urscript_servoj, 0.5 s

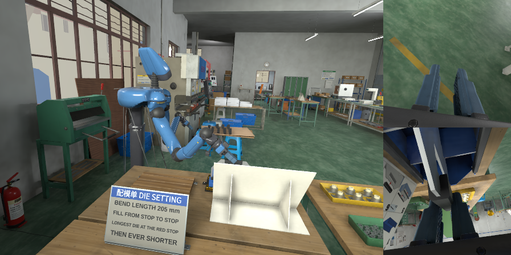R joints 50 42 94 29 -93 -26, 581 -644 1032, 75 -15 -64, 19 98 0, 17. L joints 65 6 136 29 -101 156, 355 556 934, 67 31 -68, 42 -91 0, 23. Torso joints 551. Base. Camera 300 -1817 1484, 2 97 -22, 100 -2 4
servoj([0.8716, 0.7375, 1.6399, 0.5048, -1.6209, -0.4539]) # right
rq_move(209) # right
servoj([1.1349, 0.1055, 2.3725, 0.5030, -1.7592, 2.7296]) # left
rq_move(193) # left
set_torso([0.551])
set_base([0.000, 0.000, 0.0000])

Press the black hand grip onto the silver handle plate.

servoj([0.8721, 0.7420, 1.6469, 0.5040, -1.6311, -0.4503]) # right
rq_move(152) # right
set_base([0.000, 0.000, 0.0002])
